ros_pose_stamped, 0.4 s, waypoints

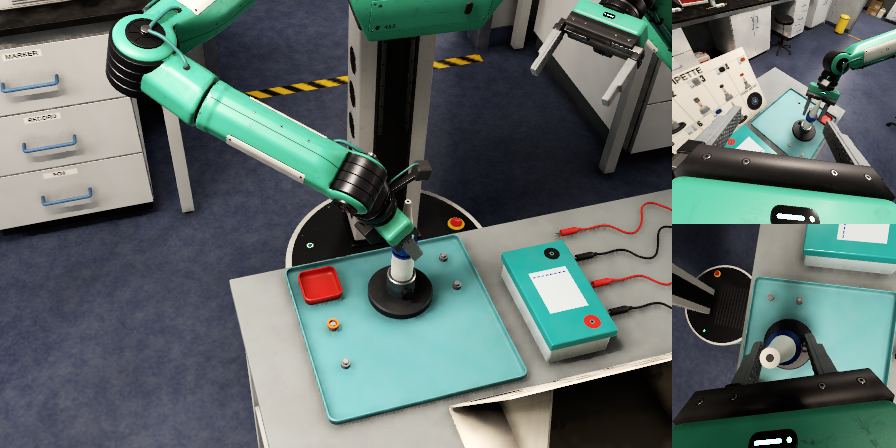R 538 -146 149, -17 44 -88, 93 37 0, 55. L 512 106 422, 54 -68 -49, -79 -61 -3, 110. Camera 1448 -444 1191, -67 14 -73, 20 98 0
right_pose: {position: {x: 0.5384, y: -0.1460, z: 0.1488}, orientation: {x: -0.544, y: -0.804, z: -0.137, w: 0.199}}
right_gripper: {position: 0.0549}
left_pose: {position: {x: 0.5123, y: 0.1063, z: 0.4215}, orientation: {x: 0.771, y: -0.390, z: 0.458, w: 0.211}}
left_gripper: {position: 0.1100}

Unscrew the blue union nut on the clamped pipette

right_pose: {position: {x: 0.5371, y: -0.1454, z: 0.1500}, orientation: {x: -0.778, y: -0.579, z: -0.198, w: 0.144}}
left_pose: {position: {x: 0.5120, y: 0.1065, z: 0.4219}, orientation: {x: 0.770, y: -0.390, z: 0.459, w: 0.211}}
